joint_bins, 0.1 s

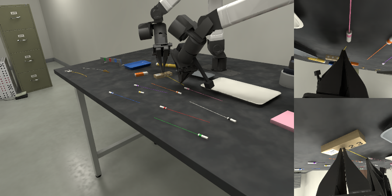R joints -35 4 124 57 55 -98, 304 -396 877, 28 51 -81, -88 48 0, 3. L joints 60 54 56 33 67 -26, 319 -243 872, -5 -68 -73, 100 -7 0, 0. Camera 767 356 1142, -40 -82 -41, -88 47 -8

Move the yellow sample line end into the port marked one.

128 128 128 128 128 128 10 128 128 128 128 128 128 0
